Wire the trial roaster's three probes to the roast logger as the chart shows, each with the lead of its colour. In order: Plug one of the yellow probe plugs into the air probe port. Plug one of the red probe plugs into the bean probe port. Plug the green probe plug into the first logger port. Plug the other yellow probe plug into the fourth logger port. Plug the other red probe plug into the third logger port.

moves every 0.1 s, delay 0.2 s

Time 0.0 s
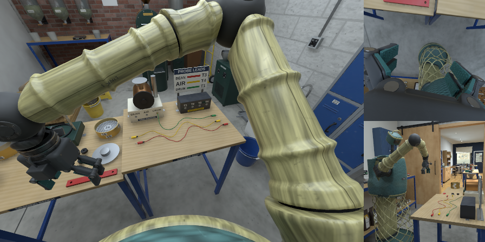C541 R423599301500600501599500510112e528511351

hold
B502500497
B506500489
B512500477
B519499466
R501500502 B524499456
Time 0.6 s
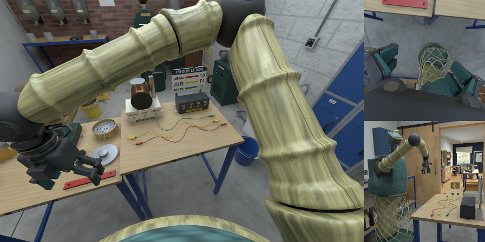C541 R424599301500600501599500510112e528511352

B529499447
B534498439
R501500501 B537498432
B540497428
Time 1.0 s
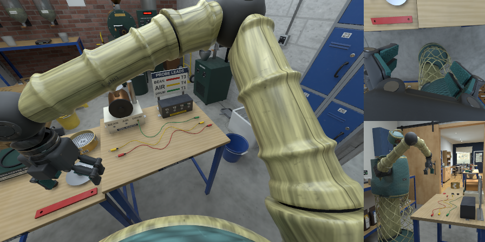C541 R424599301500600501599500510112e528511351

B542497424
B543497424
B543497423
B541497425
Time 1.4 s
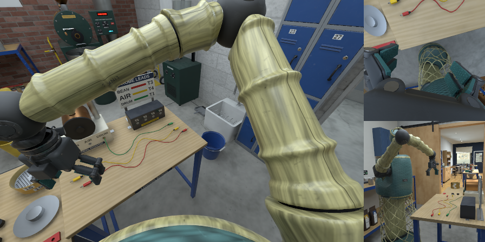C541 R424599301500600501599500510112e528511351

B539497429
B537497433
B533498441
R500500499 B528498451
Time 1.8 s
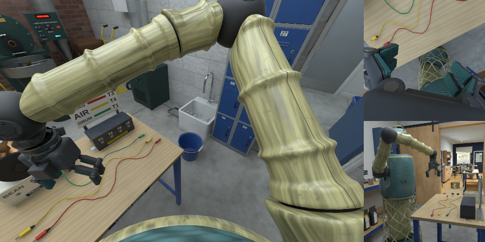C541 R424599301500600500599500510112e526511350

B524499458
B518499469
B511499479
B505499490
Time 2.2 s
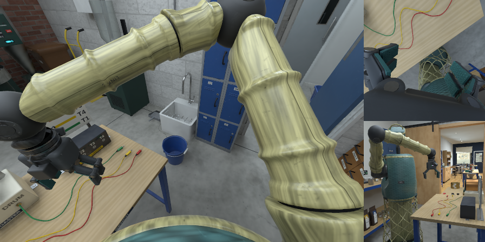C541 R424599301500600500599500510112e528511351

R499499497 B501499501
B500499510
B500499520
B500499530
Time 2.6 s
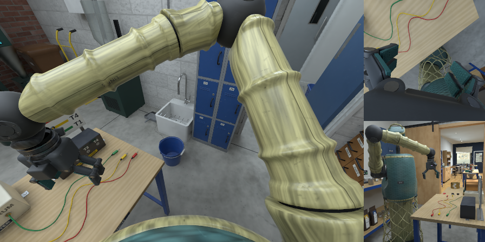C541 R424599301500600501599500510112e529511351

R499500499 B499499539
B499499546
R499500499 B500499553
B500499561
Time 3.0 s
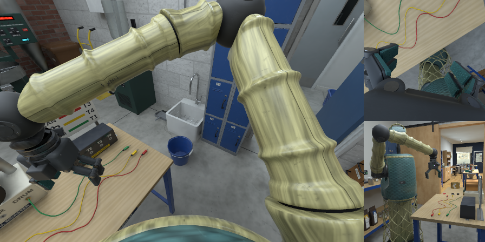C541 R423599301500600501599500510112e528511351

B500499567
R499500499 B501499572
B501499575
B500499579
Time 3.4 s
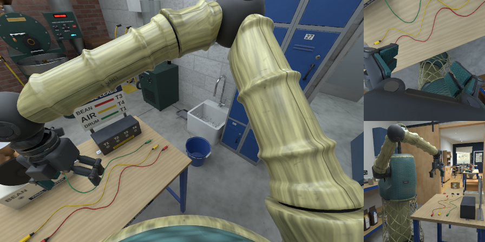C541 R423599301500600501599500510112e528511351

B500499581
R499500499 B501499580
B501499579
B501499578
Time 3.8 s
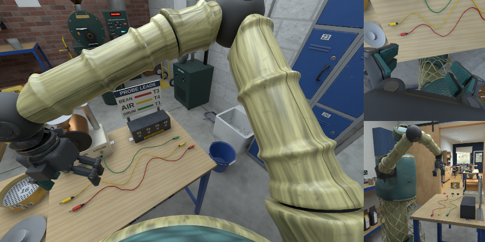C541 R423599301500600501599500510112e532511350

B501499575
B501499572
B501499567
B501499561
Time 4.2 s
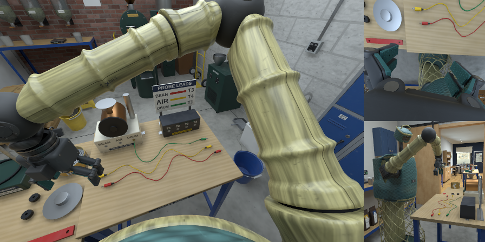C541 R423599301500600501599500510112e531511350

B501499554
B500499545
R501500500 B500499538
B501499528
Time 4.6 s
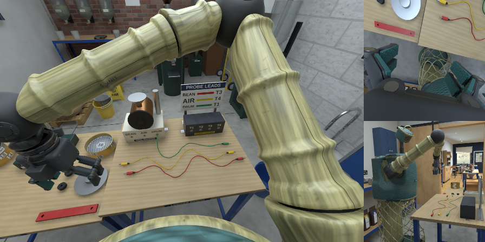C541 R423599301500600501599500510112e528511351

B501499519
R501500501 B501499511
hold
R501499500
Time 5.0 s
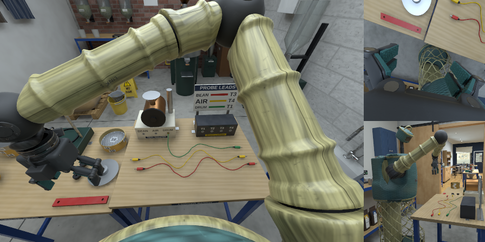C541 R423599301500600501599500510112e528511351

hold
R500500500
hold
hold
hold
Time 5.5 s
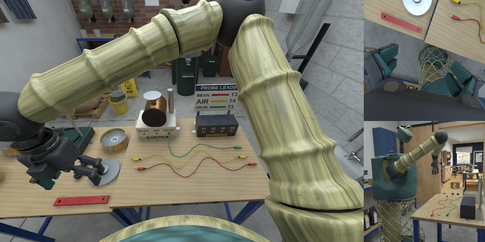C541 R423599301500600501599500510112e528511351

R503503509500495500495 B500500500
R507507519501488501484
R511512530501481501500
R514515538501476501487
R515517540501474502500
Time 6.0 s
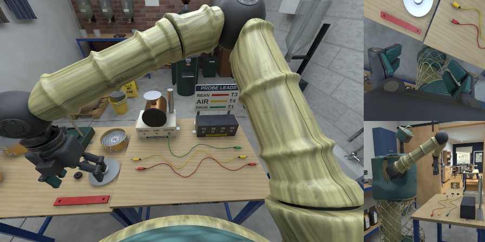C541 R426601307499600501597500523096e533516356

R515518540502473502486
R514519538502472502500
R513519536502472501486
R512519535502472501500
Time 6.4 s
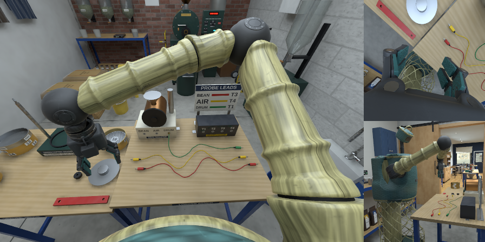C541 R432610326496600502577502564072e546530364

R512519534502472502490
R512520534502474502500
R513523534502476501500
R513528536501479501500
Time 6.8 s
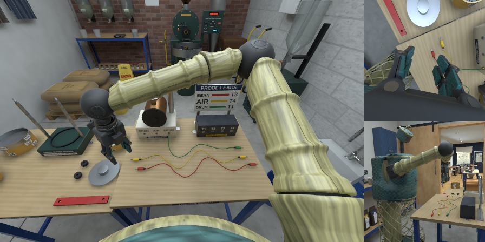C541 R438619342493600502545502589051e557543369

R514533538501482501495
R514536537501484501500
R511536531502484501500
R508530523502487501500
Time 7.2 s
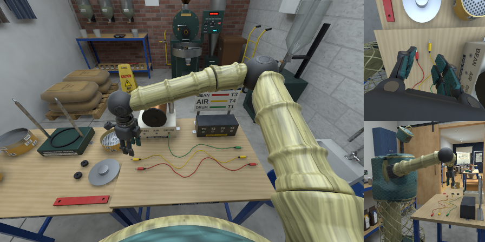C541 R444632357491600500517502599046e566555371

R505521513501491501500
R502511506501495500500
hold
hold
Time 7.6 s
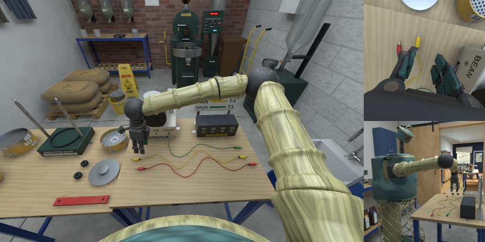C541 R447642365490600500503501600046e569562372

hold
hold
hold
R499504495500499500497
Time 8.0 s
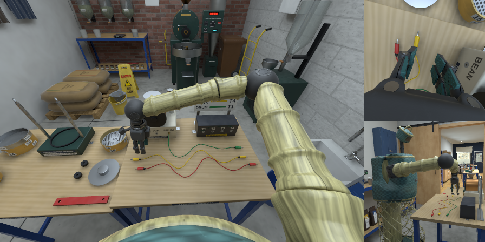C541 R446643365491600500502500600046e569561372

R498509489500498500494
R498514484500497500500
R498517483500497500492
R498518488500498500500
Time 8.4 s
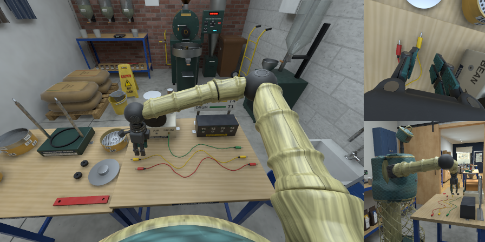C541 R446647360491600500499500600037e568563372

R499518494500499500494
R500517498
R500515500
R500509500
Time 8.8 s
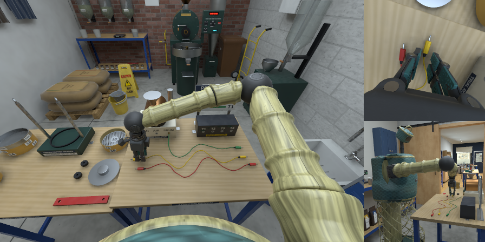C541 R446654357491600500497500600026e566567373

R500503500
R500500500
R500500500500500500474
hold
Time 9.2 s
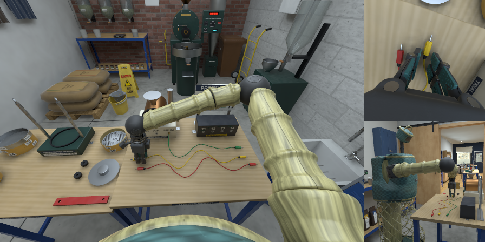C541 R446657357491600500497500600026e566568373

hold
hold
hold
hold
R500491500501505500500e502498500
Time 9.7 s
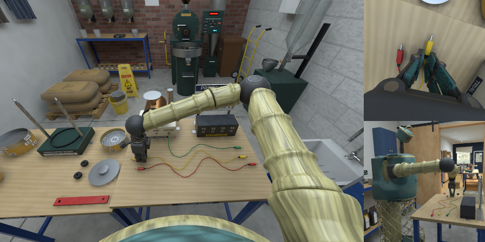C541 R446657357491600500497500600013e566568373

R501482501501511499500e501491499
R505480503502518497500
R508482504503522496500
R509486505504525495500
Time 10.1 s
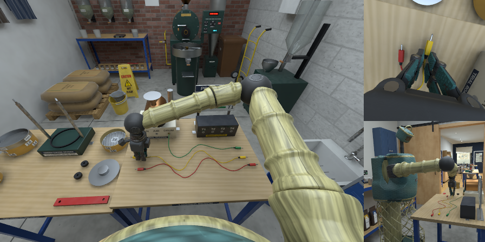C541 R447650359493600504518497598013e566564373

R509491506504526495500
R509494507504526496500
R510495507504526496500e494489498
R511495507504527495500e495492499
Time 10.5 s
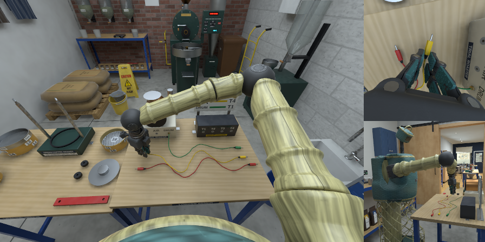C541 R451646361502599511553489584013e564556372

R511495507504527495500
R511496507504526496500
R510497507504526496500
R510498507504526495500
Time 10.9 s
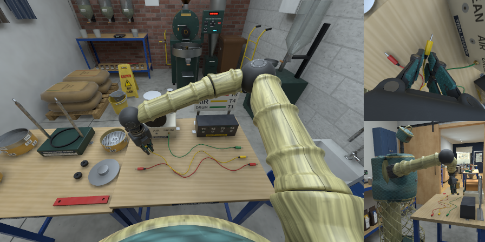C541 R456644365514598514581481555013e562552371

R509498507504526495500
R508499507504525496500
R507500508504523497500
R507504512503517497500e498503501
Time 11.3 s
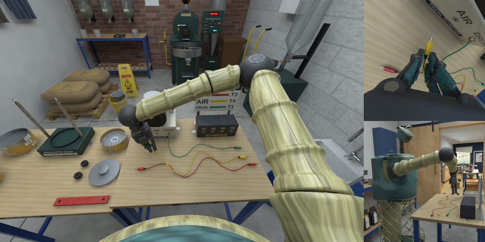C541 R460644367524596512594474523013e559549370

R506508514502511498500
R504506510501505499500
R501502503
hold
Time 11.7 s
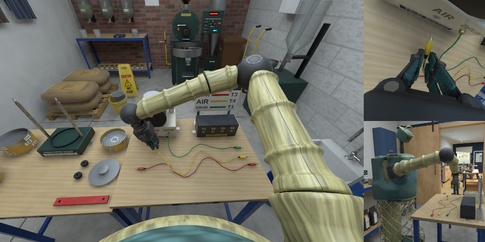C541 R462646372529595510595471505013e558550370

hold
R498500505
R496500510
R496500512
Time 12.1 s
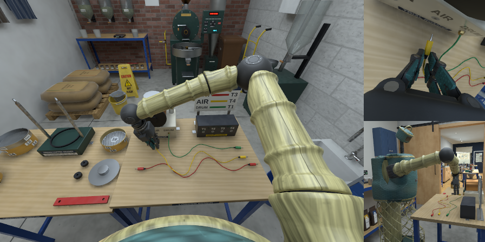C541 R462646374529595511595471505013e558550371

R498500511500499500500
R500500509
R500500507
R499500506
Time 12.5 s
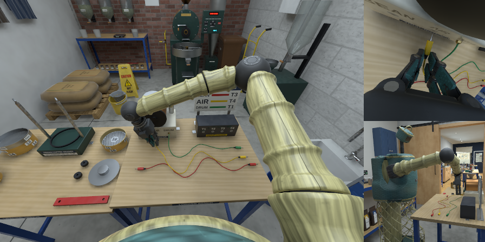C541 R461646378529595511595471506013e557551371

R499500506
hold
R500500503
hold
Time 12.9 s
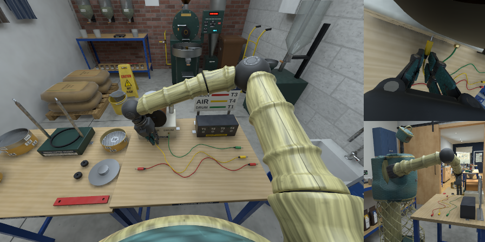C541 R461646380529595510595471506013e557551371

hold
R500500506
R499500509
R499500511502500500500
R499500513
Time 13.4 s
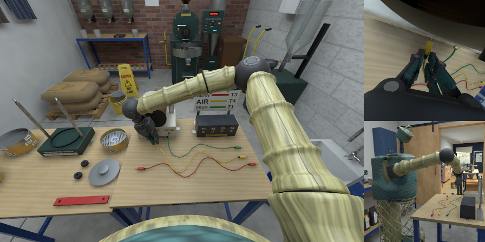C541 R460646381529595510595470506013e557551371

R499500512
hold
R500500505
R500500502501499501500
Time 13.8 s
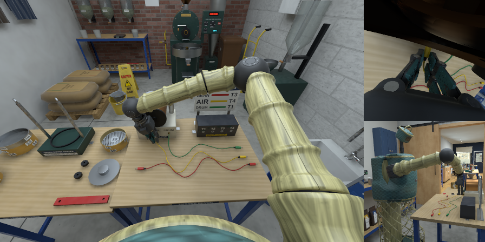C541 R460646383529595510595470505013e556551371

R500500501
R500500501501500500500
hold
hold
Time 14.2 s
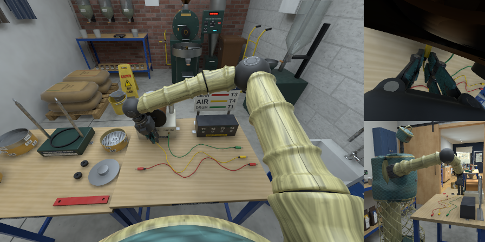C541 R460646383529595511595471506013e557551371

R500500501500500500510
R500500501500500500507
hold
hold
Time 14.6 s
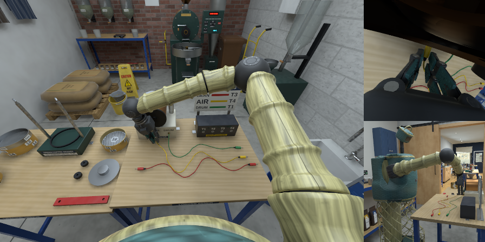C541 R460646383529595511595471506020e557551371

R500500496
R501500491498501500500
R501501489
R500501491498500500500
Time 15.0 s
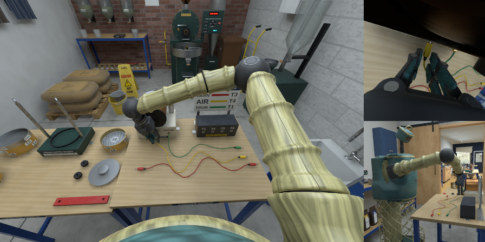C541 R461646380529595509596471505020e557551371

R500501493
R500500497
hold
R500500500500500500480
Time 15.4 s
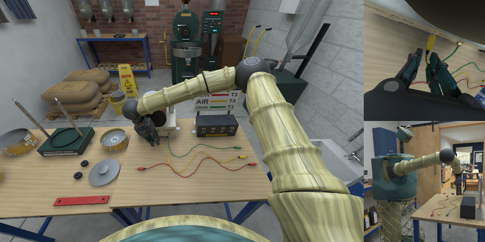C541 R461647378529595508595471506020e557551371

R500500500
hold
hold
hold
